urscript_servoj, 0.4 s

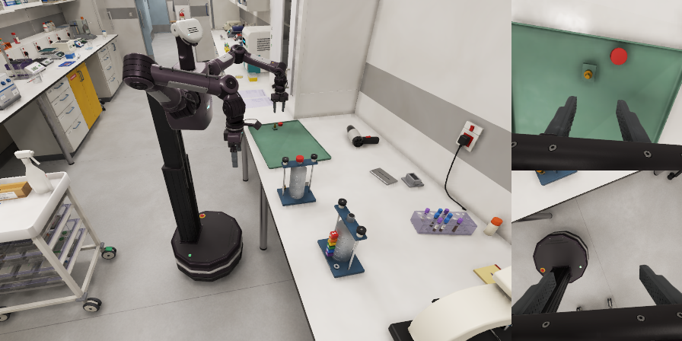R joints 15 133 -9 131 -66 37 130, 323 -377 315, 0 0 -100, 0 -100 0, 110. L joints 114 60 -133 77 -71 17 -143, 503 468 150, -1 -1 -100, 93 38 -1, 52. Torso joints 862. Base. Camera 465 -1270 901, -6 80 -59, 100 7 -1
servoj([0.2635, 2.3279, -0.1527, 2.2901, -1.1537, 0.6401, 2.2662]) # right
rq_move(0) # right
servoj([1.9869, 1.0473, -2.3201, 1.3468, -1.2428, 0.2902, -2.4875]) # left
rq_move(136) # left
set_torso([0.862])
set_base([0.000, 0.000, 0.0000])

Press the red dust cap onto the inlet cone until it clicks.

servoj([0.2656, 2.3295, -0.1526, 2.2897, -1.1552, 0.6432, 2.2648]) # right
servoj([1.6961, 0.9903, -2.1971, 1.0305, -1.1397, 0.3196, -2.4696]) # left
set_torso([0.861])
set_base([0.000, 0.000, 0.0002])
